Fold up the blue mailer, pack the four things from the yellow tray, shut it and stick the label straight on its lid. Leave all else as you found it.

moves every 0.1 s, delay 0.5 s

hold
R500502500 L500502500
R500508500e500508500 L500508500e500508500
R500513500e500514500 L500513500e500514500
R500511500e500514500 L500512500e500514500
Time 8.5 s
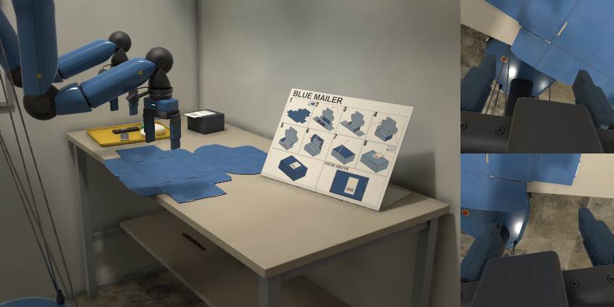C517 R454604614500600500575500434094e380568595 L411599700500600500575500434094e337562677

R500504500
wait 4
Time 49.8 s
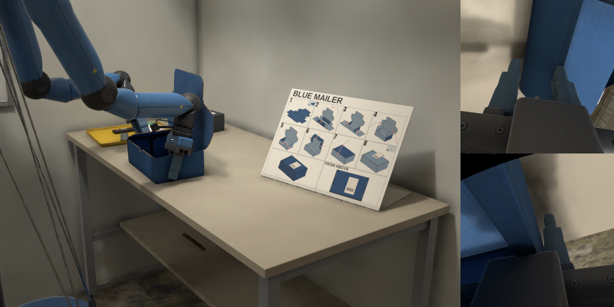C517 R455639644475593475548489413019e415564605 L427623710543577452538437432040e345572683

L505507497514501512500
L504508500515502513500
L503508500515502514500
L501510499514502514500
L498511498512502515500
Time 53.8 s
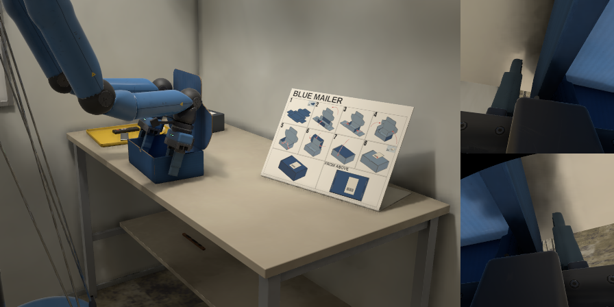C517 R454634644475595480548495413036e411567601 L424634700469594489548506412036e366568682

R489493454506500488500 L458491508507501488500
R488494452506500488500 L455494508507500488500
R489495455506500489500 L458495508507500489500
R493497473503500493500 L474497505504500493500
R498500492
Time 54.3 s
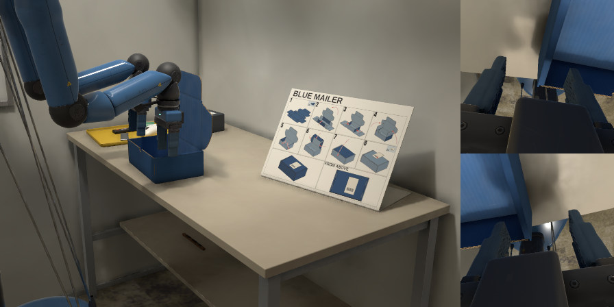C517 R453616635500600501549501413076e391573582 L417616702499600499549500413076e340573675

hold
hold
hold
hold
R498499498 L498500499
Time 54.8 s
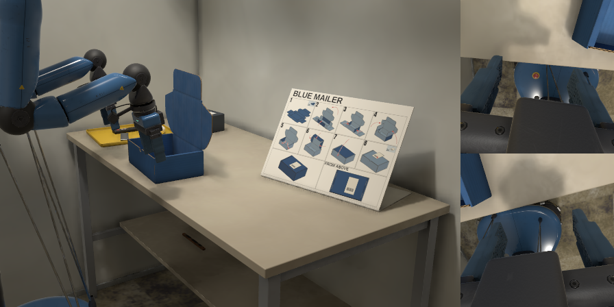C517 R447613615517598510549500413080e371571569 L398613705517598509548500412080e318571665

L498500499
R500501500
hold
hold
hold
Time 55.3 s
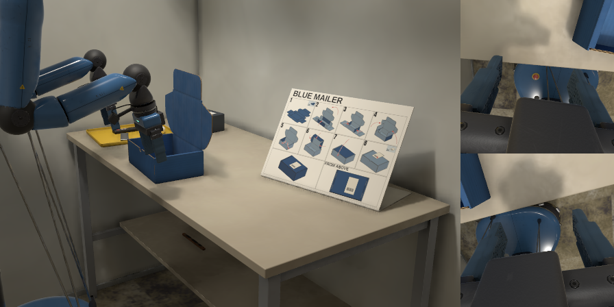C517 R448613616517598509549500413080e371571569 L399613705516598509548500412080e319571665

B501503501
B504513503
B507526506
R499500504500500500500 B510539509
R499499506 B512549511
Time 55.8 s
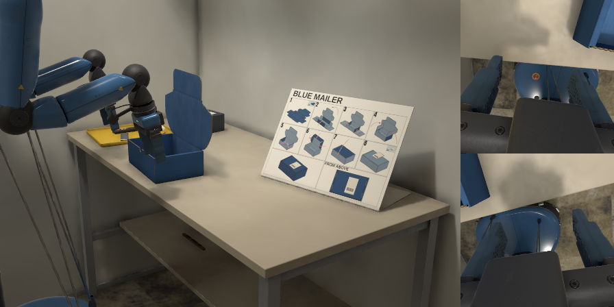C517 R448613615517598509549500413080e371571569 L398613705516598509548500412080e318571665

B514555513
B515558514
B515557513
B513553512
B511545511
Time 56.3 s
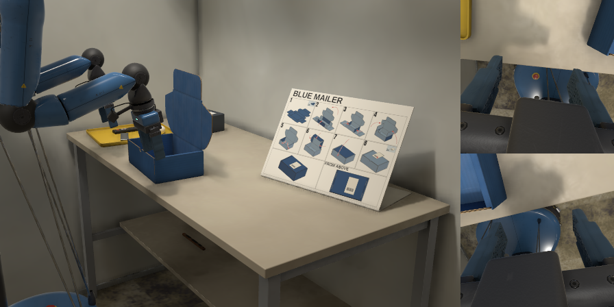C517 R445614630516598511551501414080e368571586 L393613718516598510550501414080e313571680

B509535508
L500499498 B506522505
B502509502
hold
hold
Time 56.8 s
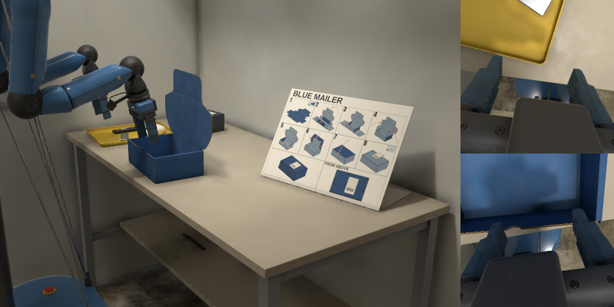C517 R435613666516598511555500416080e361571616 L379613752516598510554500416080e302571708

hold
hold
hold
hold
hold
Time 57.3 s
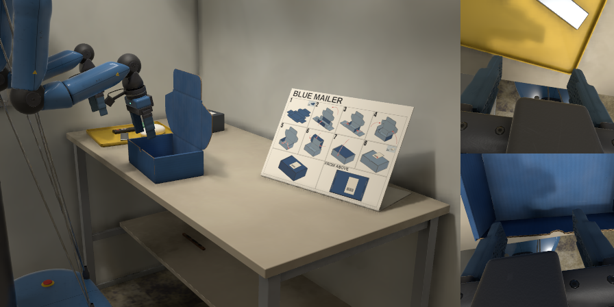C517 R432613676516598511556500417080e360571622 L375613761516598510555499417080e299571713

hold
hold
R492500519499492500486 L482492495504500494500
R483500539497484499500 L463485491508500489500
R479499545497481499500 L455481489509500486500
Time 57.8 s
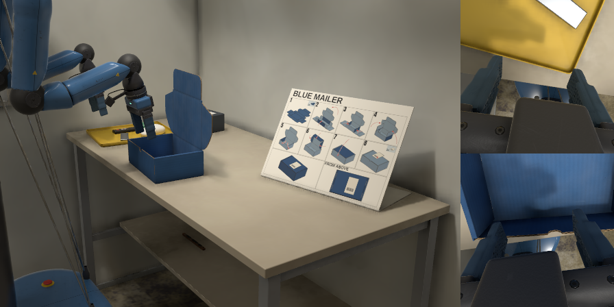C517 R433613676516598511556500417080e360571622 L375613761516598510555500417080e299571713

R479500544497481499500 L458481489508500487500
R481500545497481499500 L475487492506500492500
R482501545497481500500 L493495497
R482501546497480500500
R482501546497480500500
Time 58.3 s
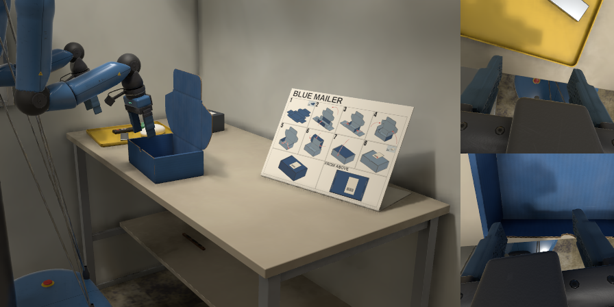C517 R430614683515598511565498424080e364572623 L368610758523596516555500417080e288567705

R481500546498481500500
R480500545498481500500
R480500544497481499500
R481500544497481499500
R481500544498481500500
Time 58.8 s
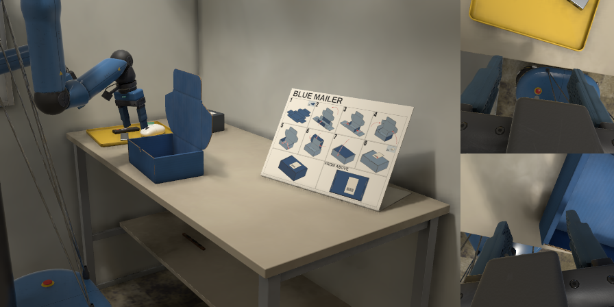C517 R419614707513599509588493453066e375573633 L357605755535591524555500417080e276557689

R481500545498481500500
R481500545497481499500
R482500541497483499500
R489499525499489500500
hold
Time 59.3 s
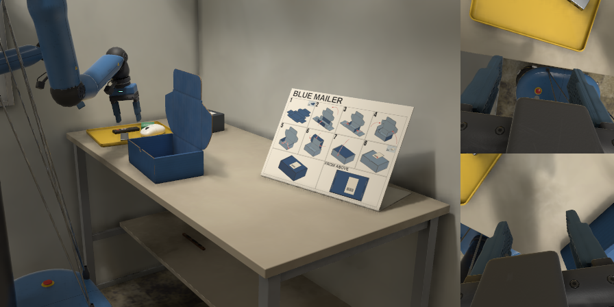C517 R407614735511599508599489491066e381570656 L357605755535591524555500417080e276557689

R500499499
hold
hold
hold
R500500501 L500500502
